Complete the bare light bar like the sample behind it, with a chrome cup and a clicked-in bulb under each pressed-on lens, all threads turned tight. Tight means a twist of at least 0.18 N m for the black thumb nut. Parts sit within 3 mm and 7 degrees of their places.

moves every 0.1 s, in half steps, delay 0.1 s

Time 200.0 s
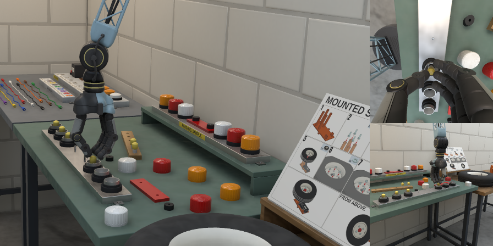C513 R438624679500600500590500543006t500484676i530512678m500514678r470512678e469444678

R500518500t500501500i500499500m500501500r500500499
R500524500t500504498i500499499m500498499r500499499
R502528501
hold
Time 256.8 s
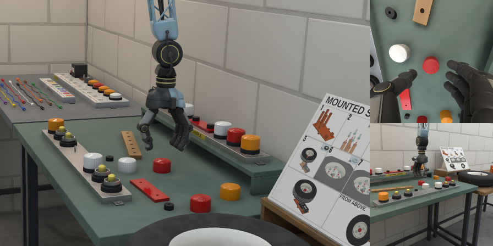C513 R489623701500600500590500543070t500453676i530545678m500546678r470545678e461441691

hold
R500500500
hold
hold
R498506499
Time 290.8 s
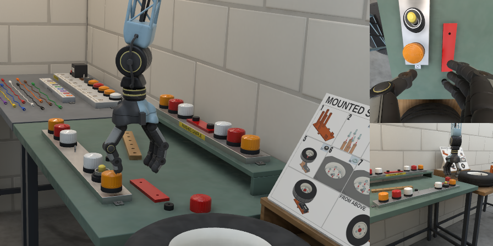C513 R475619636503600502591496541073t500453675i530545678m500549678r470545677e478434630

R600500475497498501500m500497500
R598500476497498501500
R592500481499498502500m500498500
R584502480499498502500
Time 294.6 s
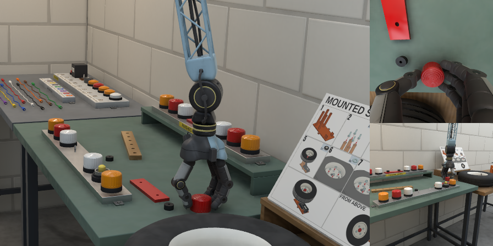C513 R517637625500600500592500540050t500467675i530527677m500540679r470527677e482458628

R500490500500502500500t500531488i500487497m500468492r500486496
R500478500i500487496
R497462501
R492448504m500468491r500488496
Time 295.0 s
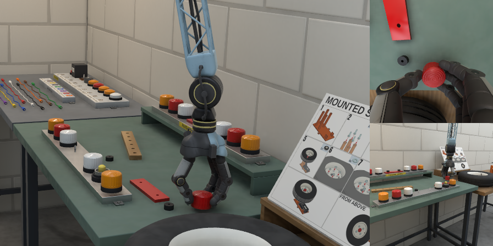C513 R516633625500600500592500539048t500469674i530526676m500540679r470525676e481454628

R482432509
R469422518499498502500
R449426528
R432440535500498500500
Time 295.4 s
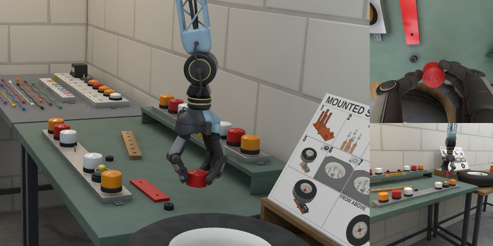C513 R509617629500600499592500540048t500469674i530526676m500540679r470525676e479437631

R418460541
R412474546499498502500
R410488547
R409496549499498502500
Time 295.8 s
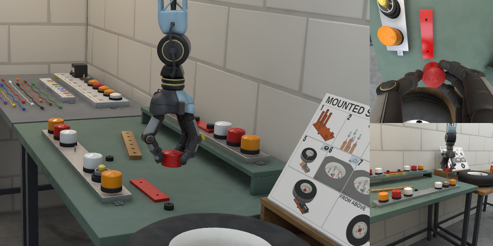C513 R493611637501600499591500541048t500469674i530526676m500540679r470525676e476428637

R408500547
R408500547499498502500
R408500547
R408502547501498503500e496504532
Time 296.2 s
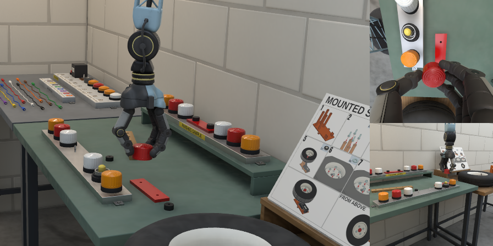C513 R470611648500600499591501542048t500469674i530526676m500540679r470525676e474426649

R413502544e497510529
R423504539500498500500e496514532
R432504535500498500500
R442506530
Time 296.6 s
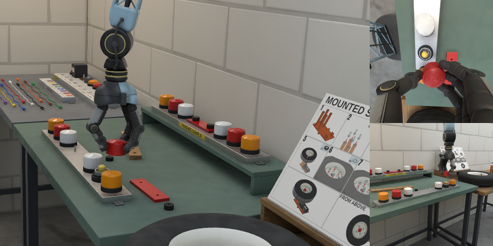C513 R455612656500600499590501543048t500469674i530526676m500540679r470525676e473428654

R462514520
R478522510
R490522505
R499518502
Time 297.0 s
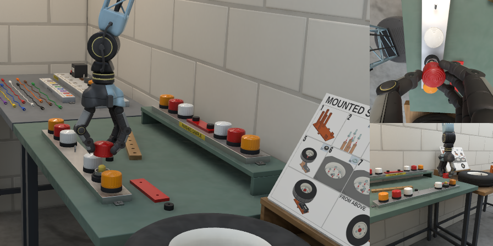C513 R447615660500600499590501543048t500469674i530526676m500540679r470525676e473433658

hold
hold
hold
R498500499
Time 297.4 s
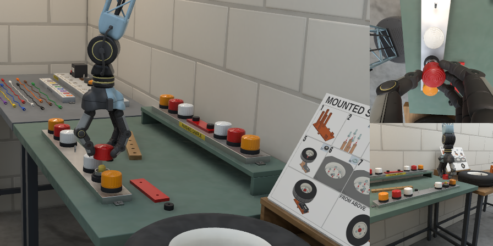C513 R447617660499600499590501543048t500469674i530526676m500540679r470525676e474435659

hold
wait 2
R498508499501500498500
R496516499504500495500
R494528498504500493500
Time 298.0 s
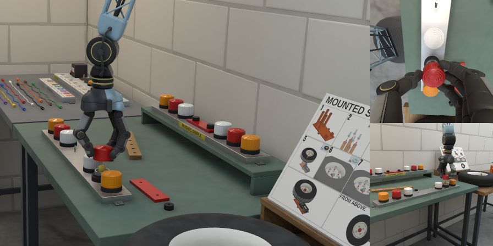C513 R447618660500600500590500543048t500469674i530526676m500540679r470525676e474436658

R495538496504500493500
R496538499
R497532501
R500522500
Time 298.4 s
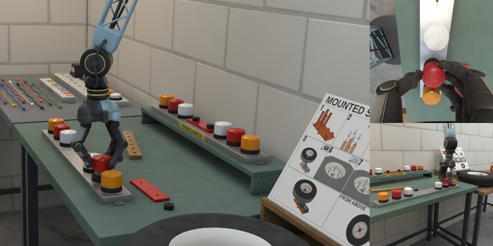C513 R446625660504600502590495543048t500469674i530526676m500540679r470525676e477445654

R500514500
R500510500t500530489m500467490
R500512500
R500514500
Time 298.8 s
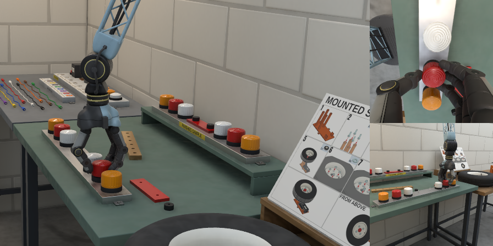C513 R446629660504600502590495543048t500468674i530526676m500540679r470525676e478449654

R498514499
R498520499
R498524499t500532487i500488497m500473494
hold
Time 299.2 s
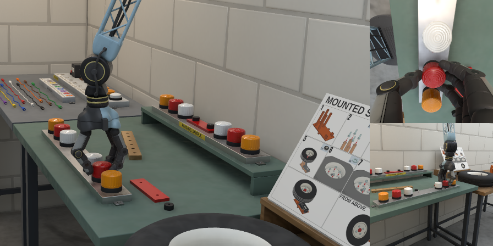C513 R446630660504600502590495543048t500469674i530526676m500540678r470524676e478451654

hold
R500516500
R500510500
R500504500
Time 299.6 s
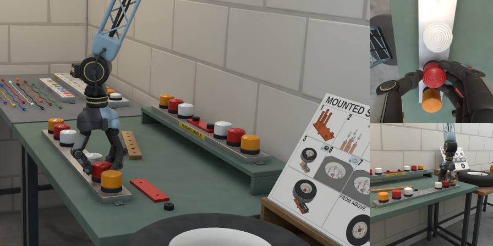C513 R446630660505600502590495543048t500470674i530526676m500541678r470525676e478451654

R500500500
R500498500
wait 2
Rt500520493i500495499m500475496r500496499
Rt500504503i500514505m500493502r500515505
Rt500476510i500553505m500520505r500554505
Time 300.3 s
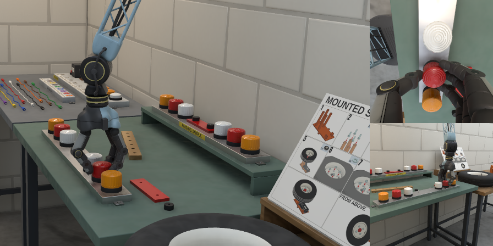C513 R446630660504600502590495543049t500469674i530527677m500541679r470526677e478450654

Rt500446505i500585489m500543501r500585489
Rt500442499i500574482m500541498r500575482
Rt500456493i500542482m500528495
Rt500480494i500518488m500515496r500519489
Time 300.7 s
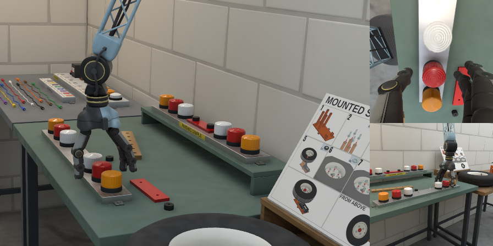C513 R446630660504600502590495543135t500422681i530607670m500580681r470607670e478450654

R500500500t500490496i500514489r500512491
Rt500494498r500509492
R500496500t500500498m500496499
R500486500t500506499m500491499
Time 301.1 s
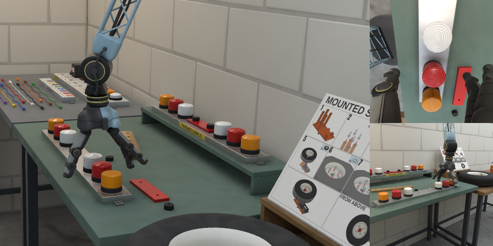C513 R446630660504600502590495543152t500408677i530622659m500591678r470620661e478450654

R500472500t500510500m500489500
R504458499498500499500t500510499m500490499
R521450492496498501500t500510500m500490500
R547450483496498501500t500509500m500489500
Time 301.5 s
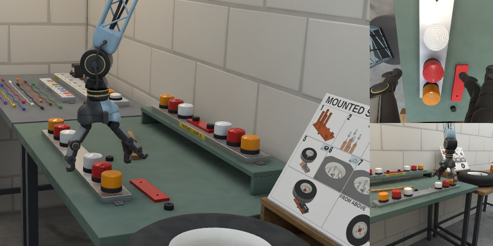C513 R447622659504600501590495543135t500418676i530624657m500577678r470619662e476440656

R569458473496498501500t500507500m500489500
R586474466494496500500t500506499m500489500
R595488465494496500500t500507499m500489500
R596498469494498500500t500507499m500489500
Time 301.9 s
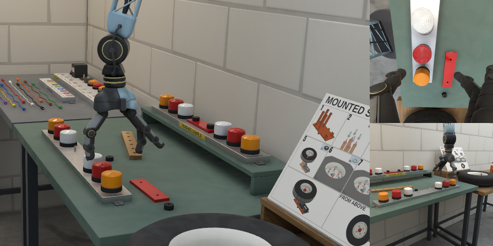C513 R460615654504600498589497545116t500426676i530624657m500565678r470619662e474432655

R590508467494498500500t500508500m500488500
R583518469494498500500t500509500m500488500
R568528475494498498500t500509500m500488496
R550538482496498499500t500510500m500488490
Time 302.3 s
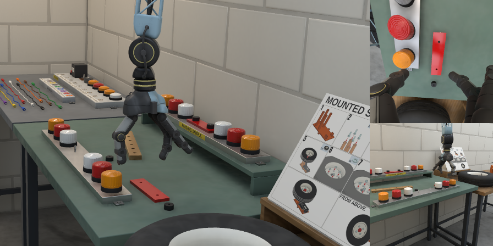C513 R480617647504600494588500547095t500434676i530624657m500552678r470619662e474432656

R529542488t500510500m500488486
R515540492t500510500m500495493
R505532497t500509500m500496493
R502522501t500510496m500498495
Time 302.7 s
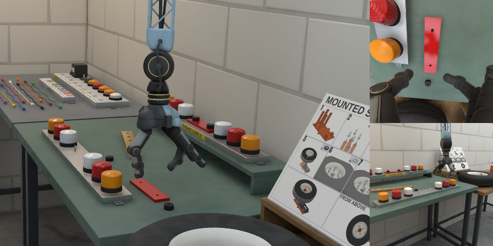C513 R488625644503600492588501548069t500445676i530624657m500537666r470619662e476441656

R497512501t500511490
Rt500511486
Rt500511490m500497498
Rt500512498i500496504m500485494r500503498
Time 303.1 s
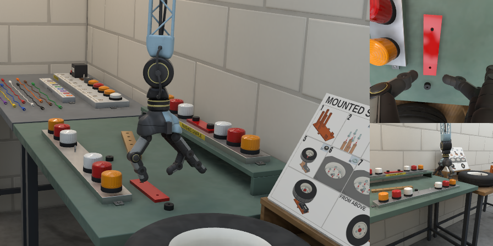C513 R488628644504600492588500548054t500458668i530624657m500535661r470619662e477444656

Rt500498500i500500499m500501500r500506495
R500500500t500499495i500501499
Rt500497496m500508503
hold
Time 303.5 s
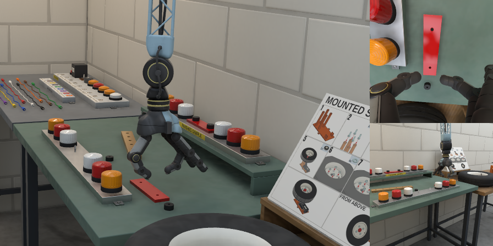C513 R488628644504600492588500548044t500464663i530623658m500531660r470623658e477444656

Rt500499499
R499504502
R497510501
R494520505
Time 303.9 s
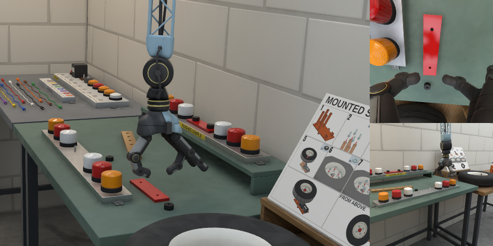C513 R488629644504600492588500548048t500463659i530625656m500534661r470625657e477445656

R492532506
R492540504
R497540503
R498536499
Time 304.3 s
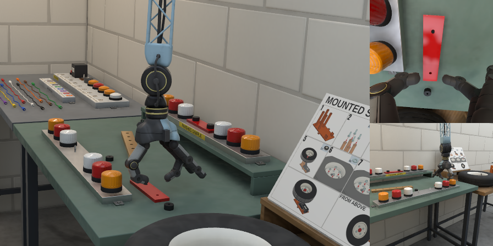C513 R487635645504600492588500548048t500463659i530625656m500534661r470625657e477451657

R500528500
R498520499
R500512500
R500508500
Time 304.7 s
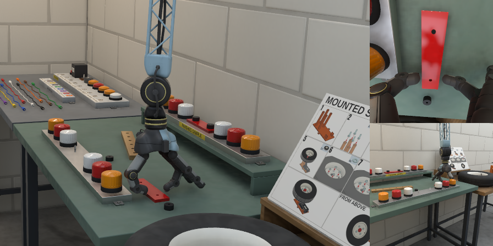C513 R487642646504600492588500548048t500463659i530625657m500534661r470625657e478457657

hold
hold
hold
R500502500
R500506500
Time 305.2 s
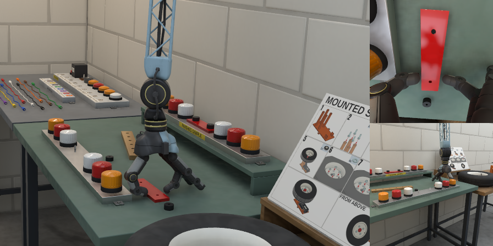C513 R487643646504600492588500548048t500463659i530625657m500534661r470625657e478459657

hold
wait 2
Rt500503499m500497499
R501500498498502499500t500504499m500496499
R501500498498504499500t500504499
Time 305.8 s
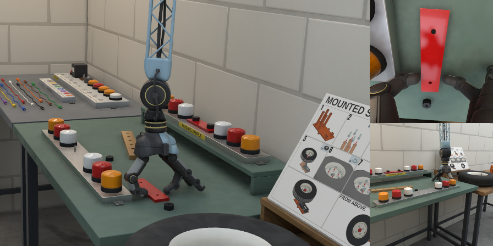C513 R487643646504600492588500548046t500464658i530625657m500533660r470625657e478459658

Rm500495500
R499500502501502498500t500504500m500495500
Rt500506500m500495500
R500500500500504500500t500502499i500499501m500498499
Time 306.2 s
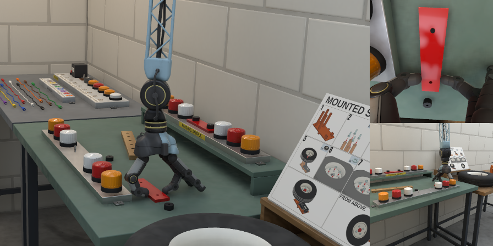C513 R487644645505600492589500546039t500467658i530625657m500529660r470625657e478460658

R500500500t500503499i500495504m500496498r500497502
R500500500500502500500i500493506r500495504
R500500500500502500500t500504499i500493506m500494498r500495504
R500500500500504500500i500493506r500492506
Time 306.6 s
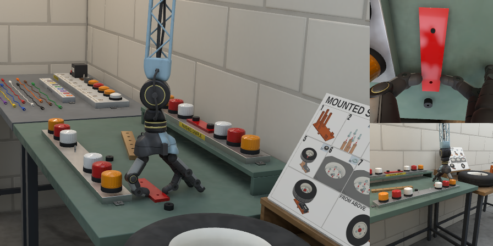C513 R487643645504600492590500544038t500468658i530620661m500529660r470621660e478459658

R500498500
R498492499r500493505
R498482499502500501500i500498502
R497464503
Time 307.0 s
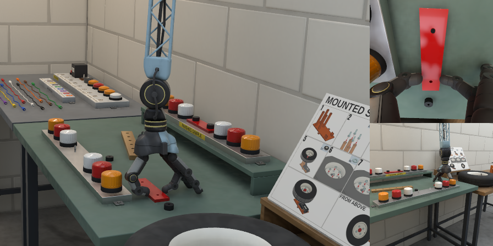C513 R487643646505600492591499543036t500469658i530616664m500528660r470614665e478458658

R494448506504500501500t500505498m500494498r500496503
R483436522503500503500i500499501m500493498r500495504
R470434535505500504500t500506497i500499501m500492497r500493504
R455442555507500504500i500498501m500491497r500494503
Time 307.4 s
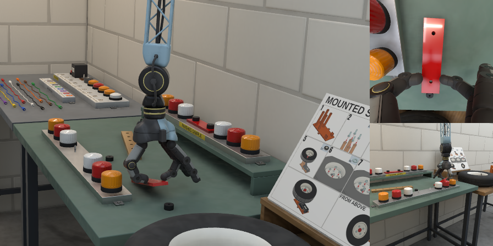C513 R484630649503600495590499543036t500469658i530615666m500528660r470609669e476444656

R444456566507500504500t500507497i500497502m500490496r500496502
R437474575505500504500i500497502m500489496r500494503
R436486576505500504500t500507497i500499500m500488495r500493504
R433494580507498504500e492498527
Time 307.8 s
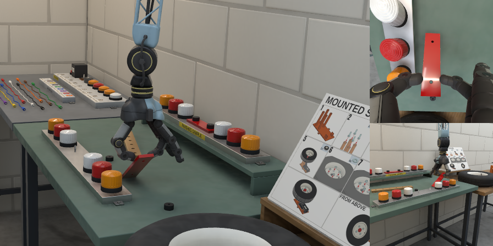C513 R473622661502600499590499543036t500469658i530609670m500528660r470604672e474438661

R434498578507498504500i500501499r500495503
R434500576507500504500
R434502578507500504500
R434502578507500504500r500498501
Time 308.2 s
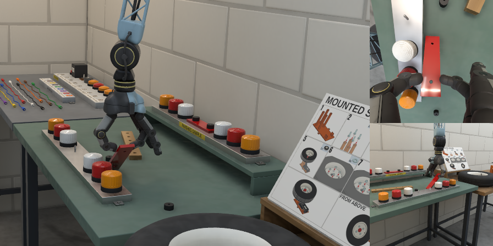C513 R458621678499600503590500543036t500469658i530603673m500528660r470597676e471438669

R434504576507500504500
R440506571507498504500
R444508566507498504500
R451512556
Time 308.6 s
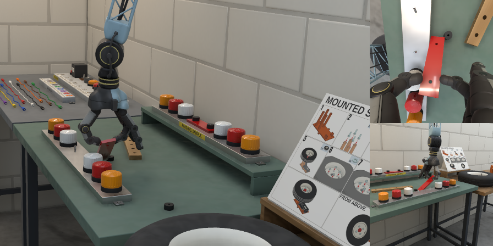C513 R443622697496600509590500544036t500469659i530603673m500528660r470595676e468441679

R459518544503498503500
R472526529
R488532513
R495528503
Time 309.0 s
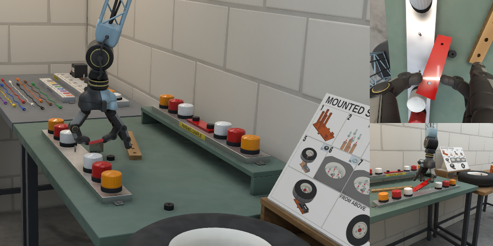C513 R436626705495599511590500543038t500468659i530603673m500529660r470595676e467446684

R500520500500500500500t500506498r500499500
Rt500505499m500497500
Rt500497502i500522484m500503504r500530480
Rt500500502m500500504
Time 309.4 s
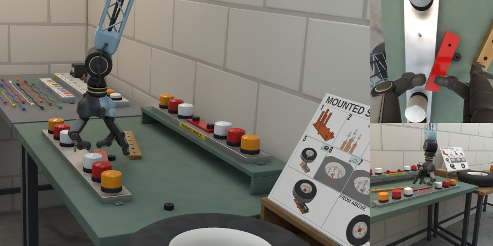C513 R435630706495599511590500544015t500478656i530603673m500516656r470595676e467450685

R501500498t500503502m500499504
R500500500t500505501
Rt500506501m500496501
Rt500505500m500495500
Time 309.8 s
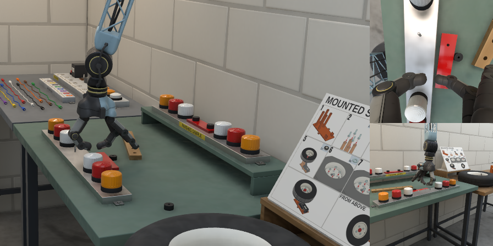C513 R435630705495599511590500544014t500479658i530623659m500516660r470624657e467450685

Rt500504500m500495500
Rt500504500m500495500
Rt500504500m500495500
Rt500504500m500495500
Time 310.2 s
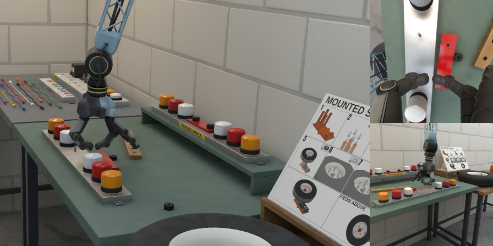C513 R435630706495599511590500544003t500484658i530624658m500510660r470625657e467450685

R505500506498500499500t500505500
R510500514496500499500t500505500
R518500524493500496500t500502499m500499499
R521502532489500495500t500502498i500499500m500496497r500497503
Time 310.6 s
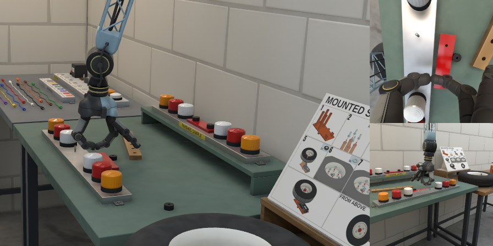C513 R437630707495599509590500544000t500487659i530624658m500508661r470625657e465450688

R523502534489500495500i500497503r500494505
R520500529491500495500i500496504m500496498r500493506
R515498519493500496500i500497502r500492506
R511498512495500496500r500493506
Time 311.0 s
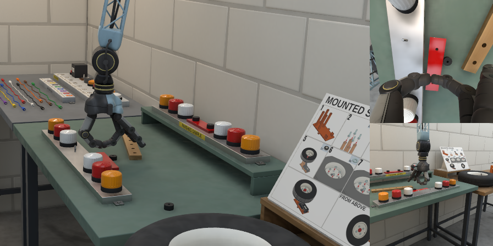C513 R441631713499600502590500543000t500488658i530620661m500507660r470620661e453447705

R505500506i500499501r500493505
Rt500501499
Rr500499501
Rr500499500
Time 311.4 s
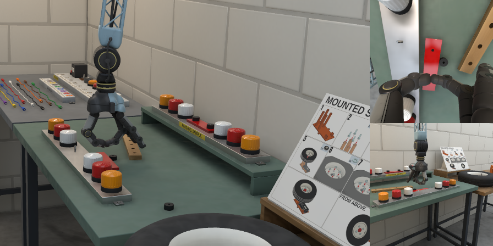C513 R442631715500600500590500543000t500488658i530615665m500507660r470611667e449446710

Rt500503503i500502498m500498501r500506496
Ri500502498m500497500r500506496
Rt500503503m500497500
Rt500503503i500503498m500497501r500502498
